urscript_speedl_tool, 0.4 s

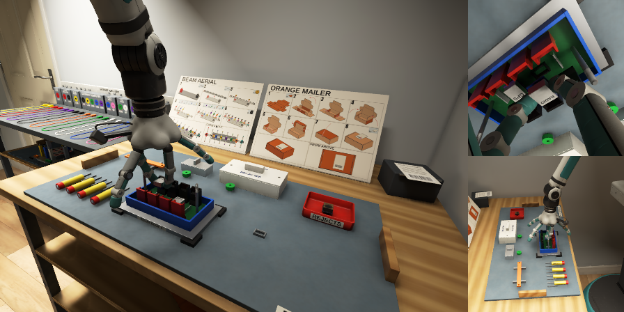R -149 248 453, 5 99 11, 44 -12 89, 158, tips 0 -118 128, 17 -5 152, 68 94 130, -69 94 130, -17 -5 152. Base. Camera 338, 2 38 92, 100 -5 0

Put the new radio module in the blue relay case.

speedl(in_tool([0.001, -0.004, 0.038, 0.00, 0.00, 0.00]), a=5)
rq_move(0)
set_thumb([0.000, 0.000, 0.000])
set_index([0.000, 0.000, 0.000])
set_middle([0.000, 0.000, 0.000])
set_ring([0.000, 0.000, 0.000])
set_little([0.000, 0.000, 0.000])
set_base([0.000, 0.000, 0.000])
